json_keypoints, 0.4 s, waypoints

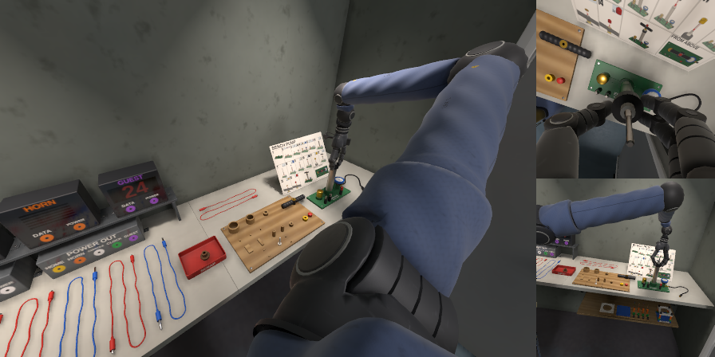R 283 -1027 202, 0 -1 -100, -6 -100 1, 39, tips 0 -31 176, 15 32 178, -15 31 178. Base. Head -57 33. Camera 99 -86 701, 45 -70 -55, -84 -54 0
{"arm": {"points": [282.6, -1026.1, 321.6, 284.9, -997.5, 201.4, 281.1, -1056.8, 201.9], "thumb": [0.0, -30.6, 176.4], "index": [15.2, 32.3, 178.0], "middle": [-15.2, 30.5, 177.8]}, "base": [0.0, 0.0, 0.000], "head": [-1.001, 0.579]}

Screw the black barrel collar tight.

{"arm": {"points": [282.9, -1026.5, 322.1, 286.9, -998.0, 201.8, 279.4, -1057.2, 202.3], "thumb": [0.0, -31.9, 176.5], "index": [15.2, 33.8, 177.9], "middle": [-15.2, 31.9, 177.7]}, "base": [0.0, -0.1, 0.000]}
